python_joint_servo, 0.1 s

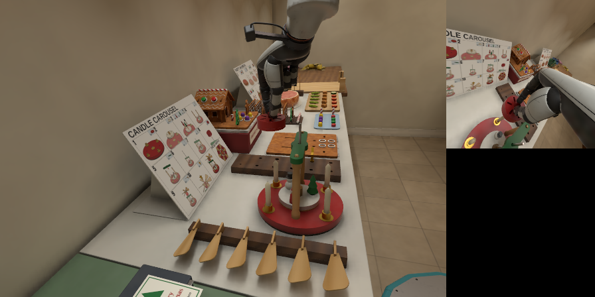R joints 4 17 95 -67 75 76, 650 -181 280, 3 -8 -100, 17 -98 9, 0, tips 21 54 177, 22 85 178, 9 64 89, -14 61 80, -31 59 72. Torso joints 536. Base. Camera 767 499 485, 3 -91 -41, -100 1 -10
arm.servo_j([0.062, 0.305, 1.663, -1.171, 1.305, 1.326])
arm.gripper.move(0.000)
arm.move_thumb(0.021, 0.054, 0.177)
arm.move_index(0.022, 0.085, 0.178)
arm.move_middle(0.009, 0.064, 0.089)
arm.move_ring(-0.014, 0.061, 0.080)
arm.move_little(-0.031, 0.059, 0.072)
torso.move(0.536)
base.move(0.000, 0.000, 0.000)

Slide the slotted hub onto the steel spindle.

arm.servo_j([0.014, 0.224, 1.699, -1.179, 1.400, 1.287])
arm.move_thumb(0.023, 0.067, 0.173)
arm.move_index(0.024, 0.072, 0.175)
arm.move_ring(-0.014, 0.061, 0.079)
arm.move_little(-0.030, 0.059, 0.073)
